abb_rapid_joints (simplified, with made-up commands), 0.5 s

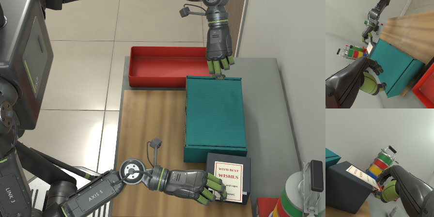R joints 9 28 -21 112 -35 -48 61, 568 -262 93, 72 -17 -68, 66 -16 74, 23, tips 15 28 125, 24 66 125, 6 65 125, -9 40 66, -21 39 60. L joints 77 33 -69 67 107 -71 -84, 602 133 149, 35 -9 -93, 24 97 0, 30, tips 15 -24 125, 24 -69 125, 6 -69 125, -10 -40 66, -21 -39 60. Torso joints 457. Camera 440 -790 1086, -1 63 -77, 100 2 0
T_ROB_R: MoveAbsJ [8.7,27.5,-21.4,111.8,-35.3,-48.2,60.9], v10, fine, tool0;
T_ROB_R: g_MoveTo 22.6;
T_ROB_R: Set_thumb [14.9,28.0,124.7];
T_ROB_R: Set_index [23.6,65.9,125.0];
T_ROB_R: Set_middle [6.1,65.2,125.4];
T_ROB_R: Set_ring [-9.3,40.2,66.1];
T_ROB_R: Set_little [-21.2,39.0,59.6];
T_ROB_L: MoveAbsJ [77.3,33.4,-69.2,66.8,106.5,-70.5,-84.1], v10, fine, tool0;
T_ROB_L: g_MoveTo 30.1;
T_ROB_L: Set_thumb [15.1,-24.0,124.8];
T_ROB_L: Set_index [24.0,-69.2,125.4];
T_ROB_L: Set_middle [6.5,-69.0,125.0];
T_ROB_L: Set_ring [-9.9,-39.9,65.9];
T_ROB_L: Set_little [-21.1,-38.9,59.6];
Set_torso [457.3];

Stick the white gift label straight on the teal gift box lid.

T_ROB_R: MoveAbsJ [8.7,27.5,-21.4,111.8,-35.4,-48.2,60.9], v10, fine, tool0;
T_ROB_R: g_MoveTo 7.7;
T_ROB_R: Set_thumb [14.9,36.9,124.6];
T_ROB_R: Set_index [23.7,59.1,125.1];
T_ROB_R: Set_middle [6.1,57.0,125.4];
T_ROB_R: Set_ring [-10.4,40.2,66.1];
T_ROB_R: Set_little [-20.5,39.0,59.4];
T_ROB_L: MoveAbsJ [77.3,33.4,-69.2,66.8,106.6,-70.5,-84.2], v10, fine, tool0;
T_ROB_L: g_MoveTo 30.2;
T_ROB_L: Set_thumb [14.9,-24.2,124.8];
T_ROB_L: Set_index [24.3,-69.3,125.4];
T_ROB_L: Set_middle [6.3,-68.2,125.1];
T_ROB_L: Set_ring [-10.0,-39.8,65.9];
T_ROB_L: Set_little [-20.7,-38.9,59.6];
